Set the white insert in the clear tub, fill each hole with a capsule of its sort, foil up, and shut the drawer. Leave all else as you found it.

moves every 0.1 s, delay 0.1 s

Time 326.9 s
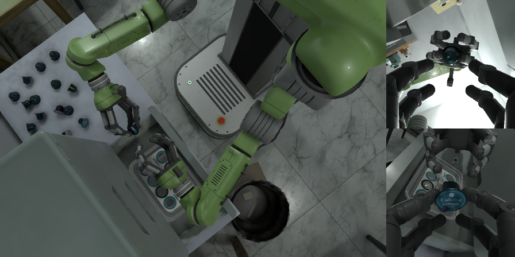C585 R447756267545544423447443437023t518481646i518520647m482514644r482486645e483732359 L463750254436503577431453444047t519532647i518469646m482469647r482531647e543734270

R507507484508494516500 L527499465489496485500t500517500i500482500m500482500r500518500
R506507484508494516500 L527499465489495485500t500517500i500482500m500482500r500518500
R506507484507493516500 L526500465490495485500t500515500i500484500m500484500r500516500
R506507484507493516500e498500493 L526500465490496484500m500490499r500510499e501477484
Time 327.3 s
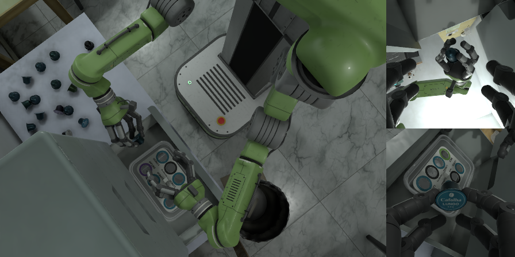C585 R450760260539563433468441426023t518481646i518520647m482514644r482486645e481732354 L475751238434529569426461445091t519554647i518447647m482447647r482553647e545730266

R507507484508494516500e499501493 L526499465489496484500e501471484
R507507484508494516500 L526499465489495485500
R507508484508493516500 L526500465490495485500m500499500r500501500
R507508484507493516500 L526500465490495484500
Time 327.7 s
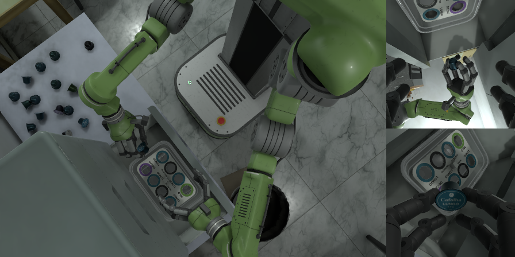C585 R452764253528578444490444417023t518481646i518520647m482514644r482486645e480731348 L486752222439553558422471445110t519563647i518437647m482437646r482563646e546720260

R506508484507494516500 L526500466489496484500
R506507484507494515500 L526499466489496485500
R507507484507494516500 L525499466489495485500
R507508485507494516500 L525499466489495484500
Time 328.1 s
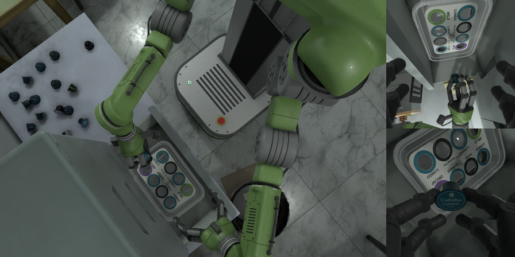C585 R455768245513589456512454412023t518481646i518520647m482514644r482486645e480730340 L499753206450574545420481443111t519563647i518437647m482436647r482564647e547713253

R507508484507493516500 L525501467489495484500
R507508485508493516500 L523505469490495485500
R507508485507494516500 L521510470490495485500
R507508484507494516500e504500490 L519516473489496485500e496503493
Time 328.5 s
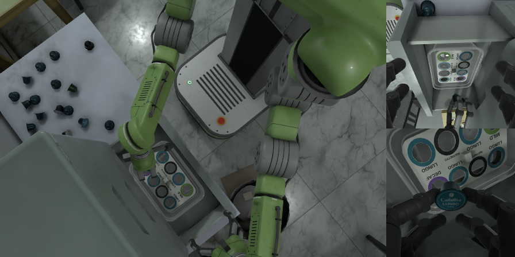C585 R457773238494594467531470410023t518481646i518520647m482514644r482486645e483729332 L510754190467589530422491438111t519563647i518437647m482436647r482564647e546712246

R507508484507493515500e509494478 L517522476489496486500
R507508485507494515500 L513526482490496488500
R507508486507494515500 L507530490493497490500
R506506489505495512500 L500534500495499494500
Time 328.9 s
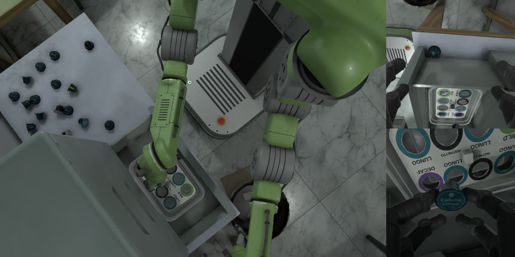C585 R459776231477594474543486411023t518481646i518520647m482514644r482486645e487726323 L518763179483597516424498435111t519563647i518437647m482436647r482564647e545717244

R504504493503497508500 L493539510
R502501498501498504500 L490540515
L491537515
R500500502500500500500 L493529512
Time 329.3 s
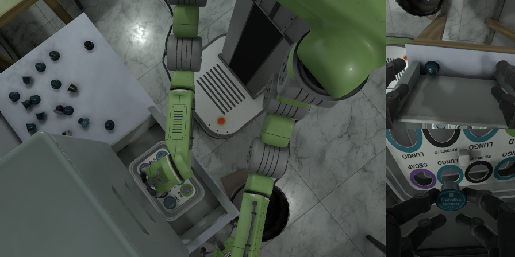C585 R461779227463591479550500413023t518481646i518520647m482514644r482486645e490725317 L517781180490599511425500433111t519563647i518437647m482436647r482564647e543726248

L495519508
R500499501 L497510505500499500500
Lm500497499
Lm500496499
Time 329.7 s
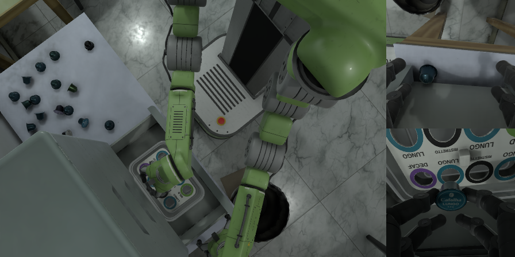C585 R461779227463591479550500414023t518481646i518520647m482514644r482486645e490725317 L515790183490599511425500433111t519563647i518437647m482440647r482564647e543730250

Lm500495499
hold
Lm500494498
R500499502 Lm500493498
hold
Lm500492498
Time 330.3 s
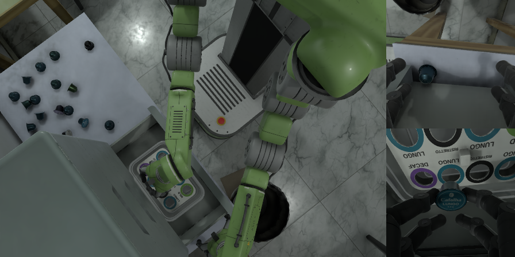C585 R461779227463591479550500413023t518481646i518520647m482514644r482486645e490725318 L514790183490599511426500433111t519563647i518437647m482439647r482564647e543731250

hold
Lm500492497
Lm500492497
R500501501 L500503505m500491497
R498505501500500499500 L497511508
R495510500499500498500 L496520512m500491497
R493515498499500498500 L496524512m500490497
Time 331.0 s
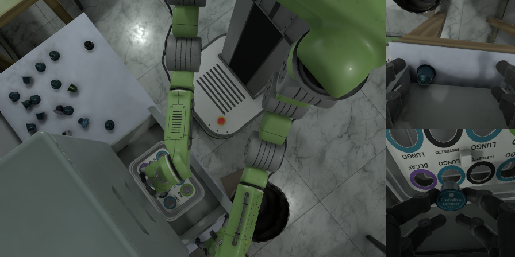C585 R461780227464591479550500413023t518481646i518520647m482514644r482486645e489725317 L513793184490599511426500433111t519563647i518437647m482438647r482564647e543731251

R494517498 L497522510
R497514499500500499500 L499515508
R500511501t500502499i500496499 L501509506t500494500i500505500m500503499r500494500
R501507502499500500500t500500501i500499500 L501506505t500488500i500511500m500511500r500489500
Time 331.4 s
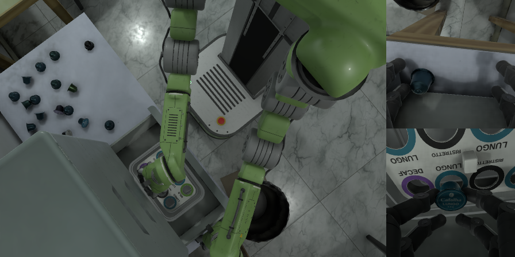C585 R458788225466592479550499413023t518481646i518520647m482514644r482486645e488725316 L511802187490599511426500433110t519563647i518437647m482438647r482564647e542734253

R501504502t500499500i500501500m500501500r500499500 Lt500489500i500511500m500511500r500488500
Rt500499500i500502500m500502500r500498500 L501499502t500493500i500511500m500512500r500488500
Rt500498499i500502500m500503500r500497500 Lt500496500i500512500m500512500r500488500
Rt500497500i500503500m500504500r500496500 Lt500496500i500512500m500512500r500488500
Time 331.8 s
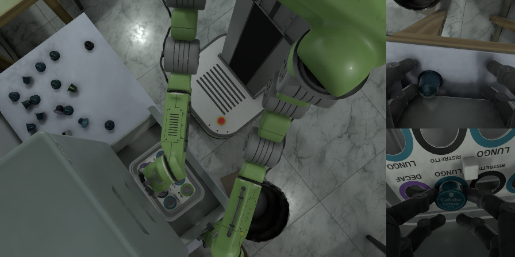C585 R458790226466591478550498413027t518479647i518522647m482515644r482485645e488726316 L512803188490599511426500433084t519551647i518450647m482452647r482549647e543735254

Rt500493500i500507500m500510501r500490501 Lt500494500i500512500m500512500r500488500
Ri500506500m500511502r500489502 L500499501t500492500i500512500m500512500r500488500
Lt500491500i500512500m500512500r500488500
Rm500505501r500495501 Lt500491500i500512500m500512500r500488500
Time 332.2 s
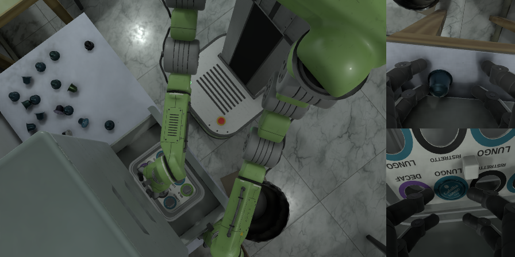C585 R458790225466591478550498413040t518472647i518528647m482525646r482475646e488726316 L512803188490599511426500433062t519543647i518465647m482466647r482534647e543735254

Lt500488500i500512500m500512500r500488500
Rm500502500 Lt500488500i500513500m500512500r500488500
R500496502 Lt500488500i500511500m500507500r500489500
R501489502 Lt500487500i500506500m500506500r500495500
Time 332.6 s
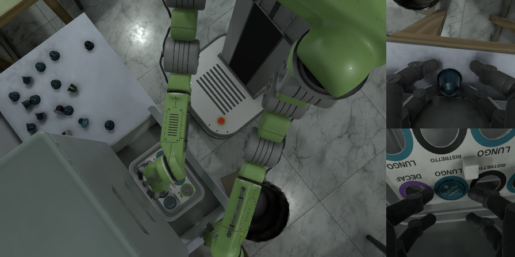C585 R458790226466591478550498413041t518472646i518529647m482528646r482472647e488726316 L512803188490599511426500433036t519530647i518478647m482479647r482522647e543735254

R504480504499499500500t500494500i500505500m500506500r500494500 Lt500488500i500504500m500501500r500499500
R508471506498498501500t500493500i500506500m500506500r500493500 Lt500500499i500504498m500506498r500495498
R509470509496495502500m500505500 Lt500502498i500506497m500508497r500492497
R507472510493491503500 Lt500503499m500508497
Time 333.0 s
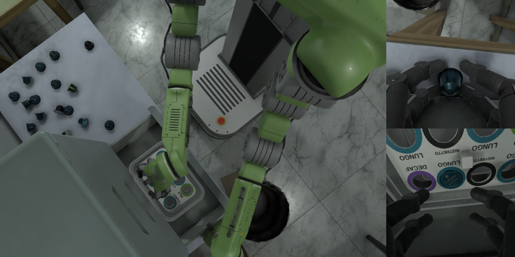C585 R461780227466591475552496415051t518466646i518533647m482533646r482467647e489726319 L512803187490599511426500433017t519519646i518486646m482483647r482517646e543735254

R504476511491488504500 Lt500496499i500505499m500508498r500493498
R503477512490487505500 Lt500496500
R503478512489486506500 Lt500499501i500496502m500496502r500504502
R503478512488486506500 Lt500498501
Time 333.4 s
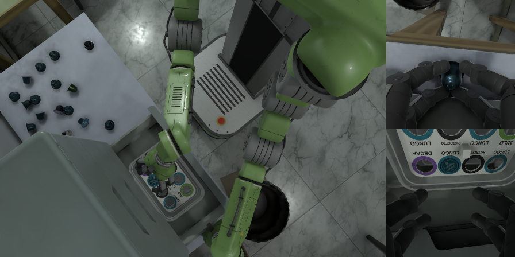C585 R462769231467584456567489427054t518465646i518535647m482534646r482465646e490731332 L512803188490599511426500433010t519517645i518491645m482492644r482509644e543735254

R503478512488486505500 Lt500497501i500495502
R502478512489486505500 Lt499500500i500501500m500501500r500499500
R502478512489486506500 Lt500497499i500506498m500506498r500494498
R503479512488486505500 Lt500499500i500499500m500499500r500501500
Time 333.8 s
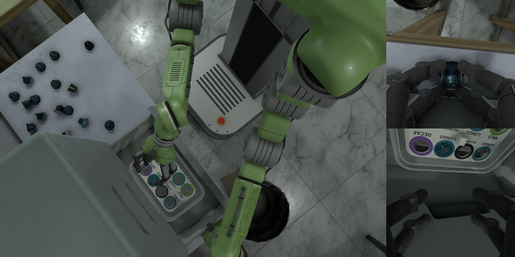C585 R464760235471573438581484443054t518465646i518535647m482535646r482465646e491736347 L512803188490599511426500433013t518515646i518487646m482487646r482514646e543735254

R501482513488486505500 Lm500497501
R499485516488486505500
R496489520488485505500
R494494523489485505500
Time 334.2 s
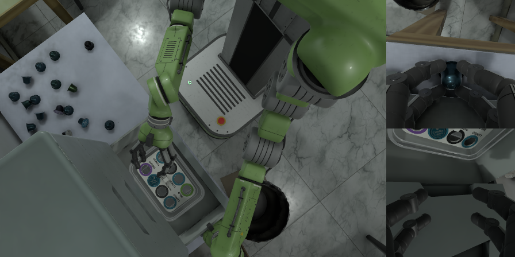C585 R464751241484557420593482468054t518465646i518535647m482535646r482465646e492738361 L512803188490599511426500433012t518514646i518486646m482486646r482514646e543735254

R492496524489486505500
R492496525488486505500
R492496525488486506500
R492496525488486506500
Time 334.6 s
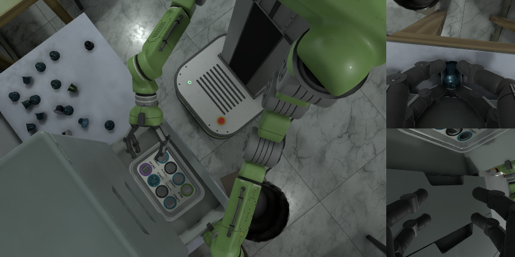C585 R461749251499542409599486492054t518465646i518535647m482535646r482465646e497740373 L512803188490599511426500433012t518515646i518486646m482486646r482514646e543735254

R492496524488486505500
R493495523488485505500
R493495523488485505500 L500499499
R492495524488485505500 L501498496
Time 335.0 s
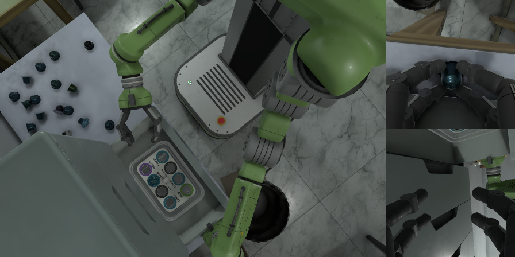C585 R458747260514528405599493513054t518465646i518535647m482535646r482465646e502742375 L512803188490599511426500433012t518514646i518486646m482486646r482514646e543735254

R492495524488485506500 L503498492
R493495523489485506500 L504498489
R493496523489485505500 L503499489
R493496523489485505500 L503499491
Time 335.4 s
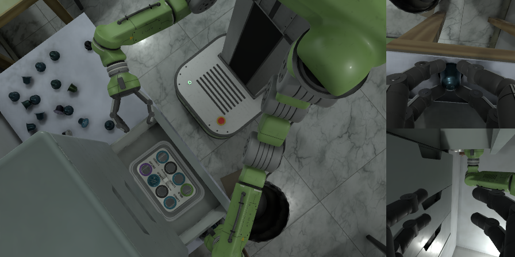C585 R454744272535511407593507536054t518465646i518535647m482535646r482465646e500744369 L513803183490599511426500433012t518514646i518486646m482486647r482514646e542733250

R494496519490487504500 L502499495t500506500i500493500m500493500r500506500
R496497514493490503500 L501499498t500510500i500489500m500489500r500510500
R498499509496494502500 Lm500491500
R500499504499497501500
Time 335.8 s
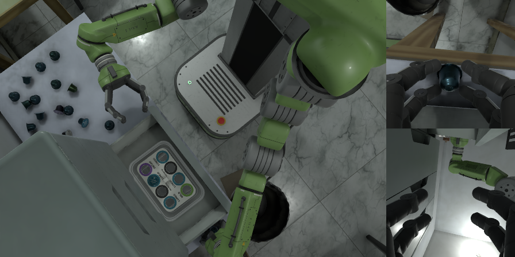C585 R452742279550501413585518549054t518465646i518535647m482535646r482465646e492745365 L513803181490599511426500433027t518522646i518479646m482479647r482521646e542732247

hold
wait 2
R500500501
hold
hold
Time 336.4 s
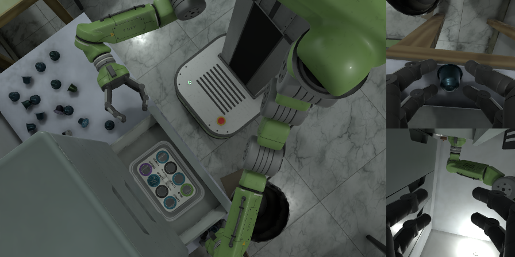C585 R452742280551501414585518550054t518465646i518535647m482535646r482465646e491745364 L513803181490599511426500433033t518524646i518475646m482476647r482524646e542732248

hold
L500499502
L497499504
L495498507t500498500i500502500m500503500r500498500
L494498508t500496500i500504500m500505500r500496500
L494498508t500496500i500504500m500505500
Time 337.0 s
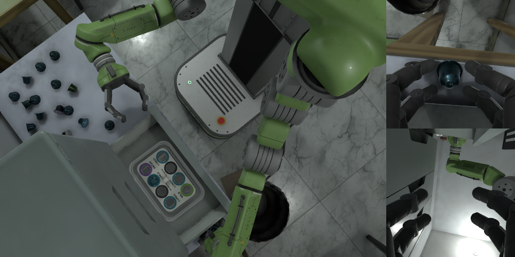C585 R452742280551501414585518550054t518465646i518535647m482535646r482465646e491745364 L512803182490599511426500433033t518524646i518475646m482476647r482524646e542733249

L496499506t500496500i500504500m500505500r500496500
L499500503t500496500i500504500m500505500r500496500
Lt500496500i500504500m500505500
Lt500501500i500499500m500505500r500496500
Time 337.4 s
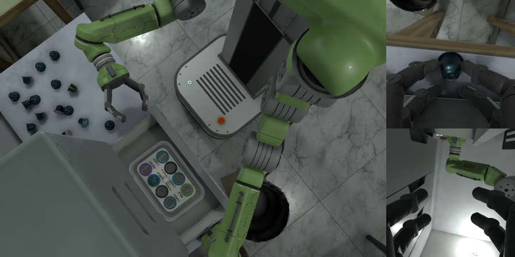C585 R452742280551501414585518550054t518465646i518535647m482535646r482465646e491745364 L510802184490599511426500433023t518519646i518480646m482482647r482519646e541733250

Lm500505500r500496501
Lm500505500r500496501
Lm500505500r500495500
Lm500505500r500494500
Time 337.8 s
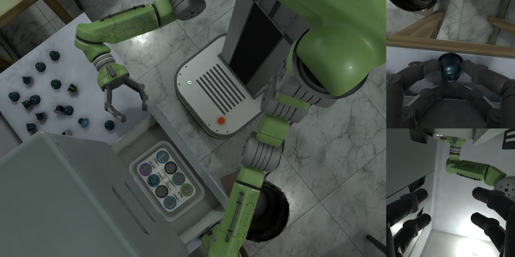C585 R452742280551501414585518550054t518465646i518535647m482535646r482465646e491745364 L510803184490599511426500433025t518520646i518479646m482488647r482515647e541733250

Lm500505500r500494500
Lm500505500r500495500
Lr500494500
L501498500t500496499i500505499m500505498r500495498
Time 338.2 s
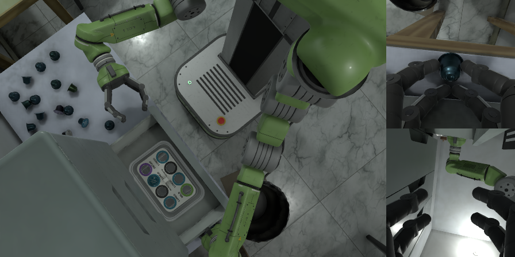C585 R452742280551501414585518550054t518465646i518535647m482535646r482465646e491745364 L510803184490599511426500433025t518520646i518479646m482494647r482508647e541733250

L502493497t500498500i500502500m500502499r500496499
L505486494t500496500i500504500
L508476491t500496500i500504500
L509466490t500496500i500504500
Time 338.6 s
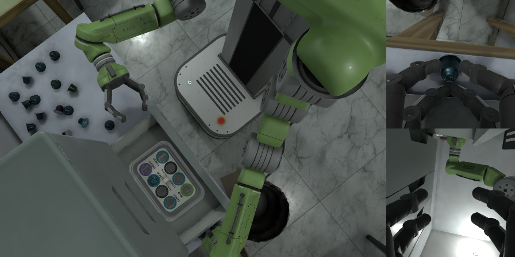C585 R452742280551501414585518550054t518465646i518535647m482535646r482465646e491745364 L511800183490599511426500433020t518517646i518482646m482494647r482507647e542732249

L506456493t500496500i500504500
L503451498t500496500i500504500
L501450502501500500500t500496500i500504500
L498452505502501501500t500496500i500504500
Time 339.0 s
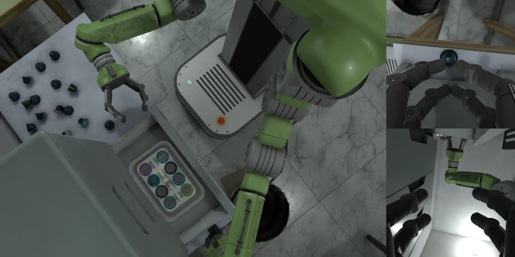C585 R452742280551501414585518550054t518465646i518535647m482535646r482465646e491745364 L514782180490599511426499433009t518512646i518487646m482494647r482507647e542727247

L492463514506502504500t500496500i500504500
L487475523510502508500t500496500i500504500
L483485531513502510500t500496500i500504500
L480490535514503511500i500504500
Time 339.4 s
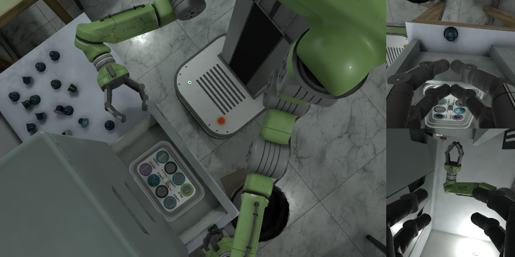C585 R452742280551501414585518550054t518465646i518535647m482535646r482465646e491745364 L510766185484597518425499434000t518507646i518491646m482494647r482507647e542718247

L478493536515504512500t500498499i500504499m500506498r500494498
L478493537516504513500t500497499i500506498m500508497r500492497
L478493537515503512500t500497498
L478493537515503512500
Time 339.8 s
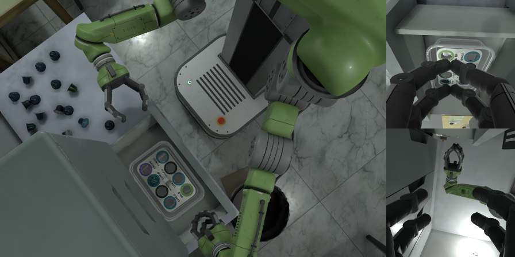C585 R452742280551501414585518550054t518465646i518535647m482535646r482465646e491745364 L502762198471589536422499438000t518506647i518492647m482494647r482506647e543712250

L478494538516504513500
L479494537516503513500i500505498m500507497
L479494537515503512500m500506497r500493497
L478493538515504512500
